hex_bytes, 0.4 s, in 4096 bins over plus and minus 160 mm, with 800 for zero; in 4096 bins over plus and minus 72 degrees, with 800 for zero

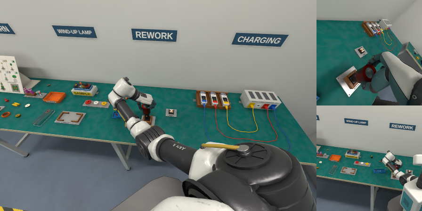R -72 601 531, 0 100 -1, 96 0 29, 44, tips 16 15 124, 24 74 126, 6 72 125, -10 41 65, -21 39 59. Base. Head -34 47. Camera 758, 0 74 67, 100 0 0

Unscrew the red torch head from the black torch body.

80F7FD7FE801805318B598148B07BD7F179B7E37FF7AA7D98018007DB8048007DE800800800800800
